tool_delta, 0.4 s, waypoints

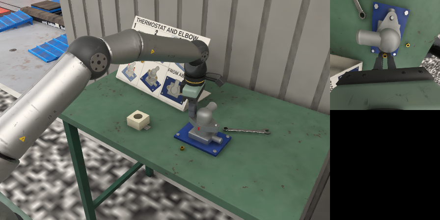R 96 609 865, 0 100 0, -37 0 -93, 12. Base. Camera 704, 0 57 82, 100 0 0

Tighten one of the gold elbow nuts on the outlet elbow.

R500501500500500581515 B500500500
